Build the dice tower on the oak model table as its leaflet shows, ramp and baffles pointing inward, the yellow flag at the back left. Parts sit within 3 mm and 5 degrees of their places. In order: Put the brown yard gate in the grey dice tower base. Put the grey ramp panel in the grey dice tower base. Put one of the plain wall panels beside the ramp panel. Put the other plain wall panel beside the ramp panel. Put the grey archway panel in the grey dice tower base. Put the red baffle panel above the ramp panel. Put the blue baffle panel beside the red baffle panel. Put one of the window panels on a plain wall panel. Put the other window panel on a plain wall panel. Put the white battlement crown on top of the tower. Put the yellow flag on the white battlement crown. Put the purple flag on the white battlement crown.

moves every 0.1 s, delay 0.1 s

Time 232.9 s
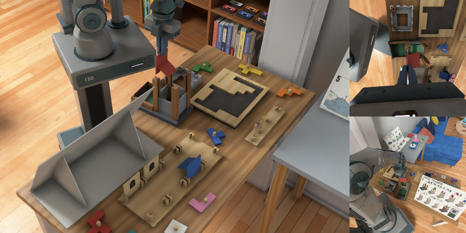C544 R491702536496600494584500446004e429597578

R502503500
R501503500
R500503500
R500504500
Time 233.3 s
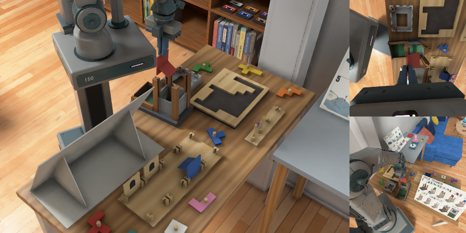C544 R492703536496600494584500446004e431597578

R500504501
R500504501
R500504501
R500504500
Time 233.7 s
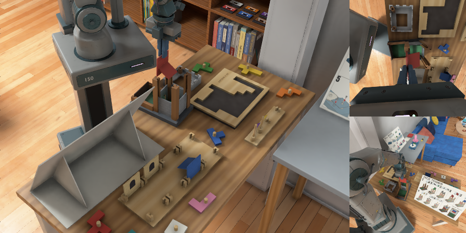C544 R492705536496600494584500446004e432597579

R500505499501501499500
R499505498503501497500
hold
hold
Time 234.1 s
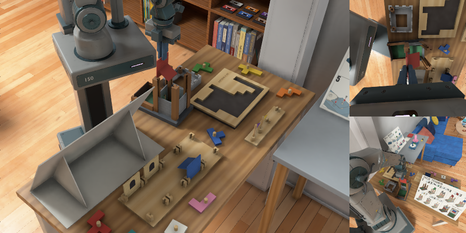C544 R491707535498600496584499445004e433597579

hold
R500503499501500499500
R499507498502500498500
R499513498502500498500
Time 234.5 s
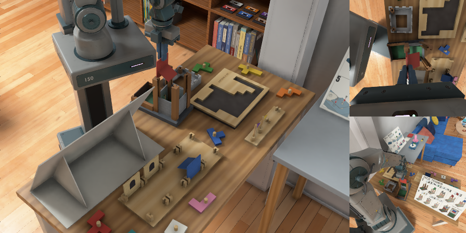C544 R491708535499600497584499445004e434597579

R499518499502500499500e522503506
R500526500501500500500
R500531500
R500527500
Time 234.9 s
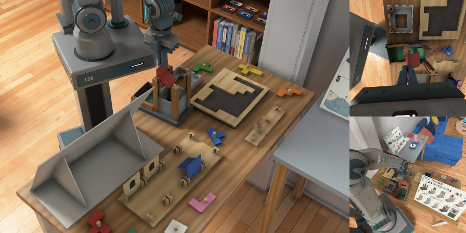C544 R491716535500600500584499446004e442598581

R500520500
R500513500
R500510499
R500505500
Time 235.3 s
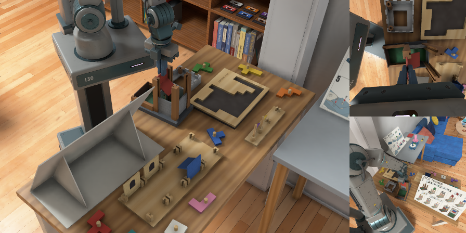C544 R491724535501600500584499446004e451601582

hold
R500500500
hold
hold
R500500500500500500520
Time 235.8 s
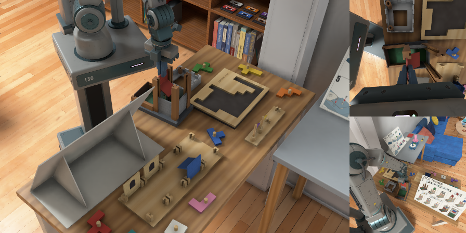C544 R491725535501600500584499446004e453601582

hold
hold
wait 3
R500491500
R500481499
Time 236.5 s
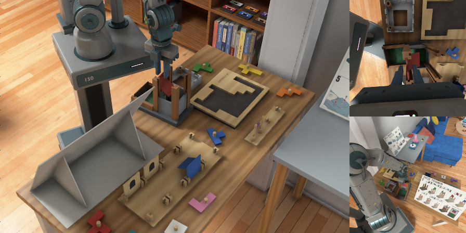C544 R491725535501600500584499446024e453601582

R503467492
R508462482
R517473466500501500500
R523492454500502501500
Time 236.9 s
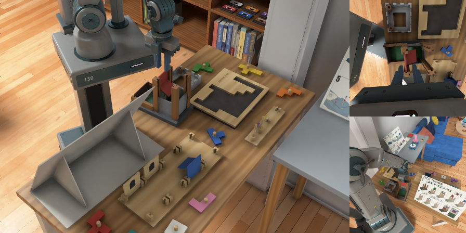C544 R493714532501600499584499446024e445599581

R527507447500502501500
R527512446
R524513446499502500500e552528474
R524514446e546531471
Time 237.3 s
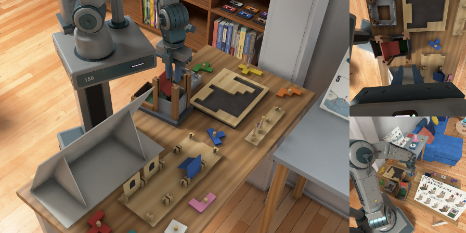C544 R502713513500600500583500444024e464606576

R524515446500502500500e540532466
R522516445500502499500e533534462
R518516444
R516518444499502499500
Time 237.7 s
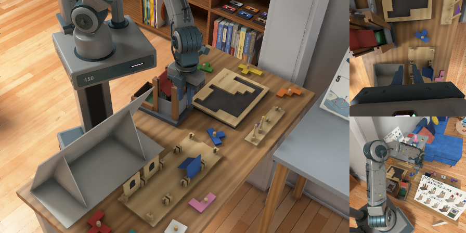C544 R512719491499600500581501441024e481619562

R512519443499503500500
R507522443500503500500
R504525446500503500500
R502528450499503499500
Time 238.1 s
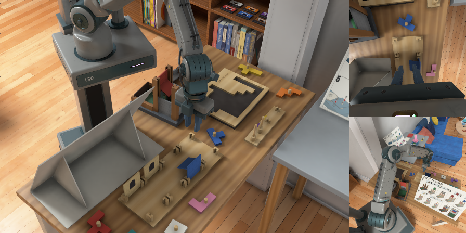C544 R517727469499600500579501439024e489635545

R502530465499502499500
R501529481
R501518494
R500507499
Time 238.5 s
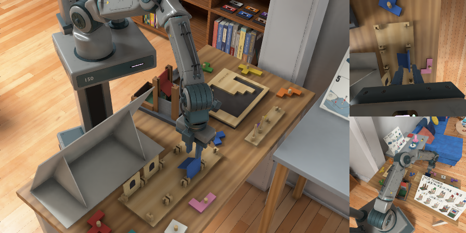C544 R517739454500600500577501436024e490648531

hold
hold
hold
hold
hold
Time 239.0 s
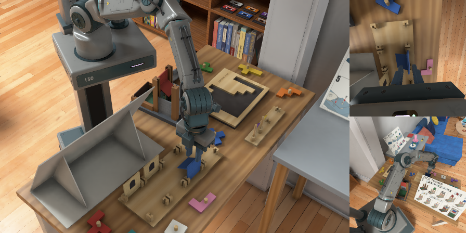C544 R517740454500600500577500436024e490649531

hold
R501507500
R502514501500501500500
R502516501
R501512500
R500506500
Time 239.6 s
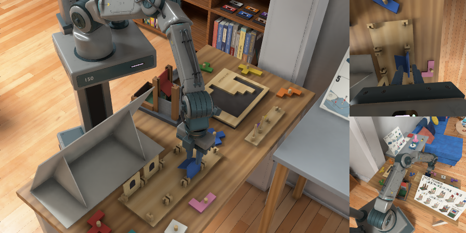C544 R518745454500600500577500436024e491651530

R500503500
hold
hold
hold
R499500500500500500476
